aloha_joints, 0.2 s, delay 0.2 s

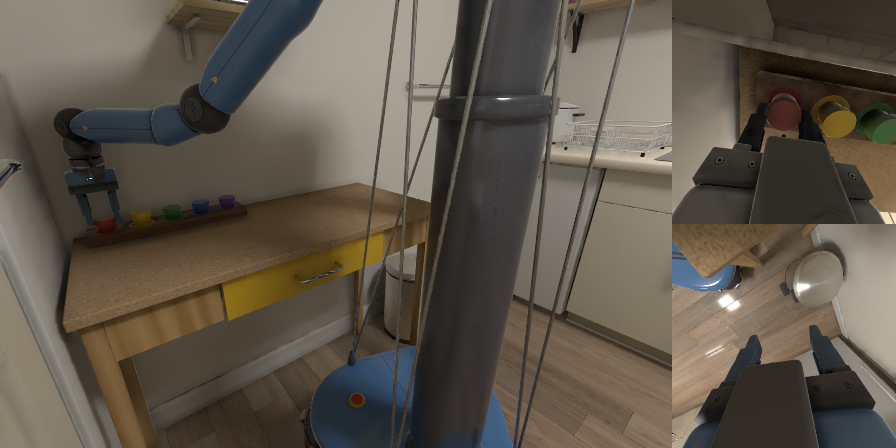R joints 22 -7 117 2 -104 -111, 381 -330 820, 10 0 -99, 99 -1 10, 70. L joints 63 38 53 3 -88 -46, 355 729 822, 7 2 -100, 29 -96 0, 47. Torso joints 672. Base. Camera -542 400 1078, 89 -29 -36, -31 -95 -2
[1.100, 0.663, 0.930, 0.055, -1.540, -0.802, 0.50, 0.389, -0.129, 2.038, 0.041, -1.816, -1.941, 0.74, 0.672, 0.000, 0.000, 0.000]

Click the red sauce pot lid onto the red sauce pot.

[1.098, 0.672, 0.889, 0.054, -1.512, -0.803, 0.43, 0.383, -0.128, 2.039, 0.039, -1.819, -1.936, 0.74, 0.672, 0.000, 0.000, 0.000]
